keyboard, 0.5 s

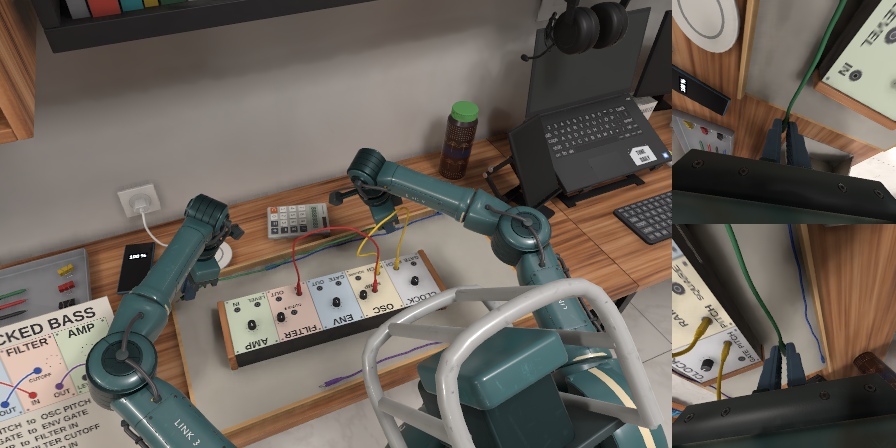R 118 799 783, 28 94 20, -24 -13 96, 8. L -293 809 606, -34 94 -9, 50 10 -86, 8. Base. Camera 919, 0 71 70, 100 0 0

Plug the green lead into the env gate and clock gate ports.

R> d12 r27 s1 i2 e9 j19 x8 L> d16 r26 w3 i13 q8 l12 x8
